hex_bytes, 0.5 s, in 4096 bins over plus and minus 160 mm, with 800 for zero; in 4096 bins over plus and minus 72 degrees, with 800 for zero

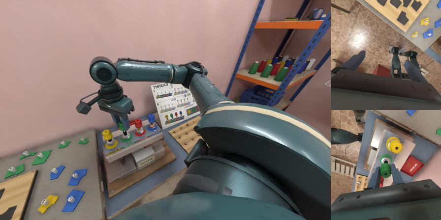R -163 302 302, 1 100 1, -91 1 41, 29. L -436 228 -158, 0 100 0, 63 0 78, 110. Base. Head -51 37. Camera 1340, 0 60 80, 100 0 0

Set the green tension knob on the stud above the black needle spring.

7FC81084E7E07FF800FE3800800800800800800000800800800800800
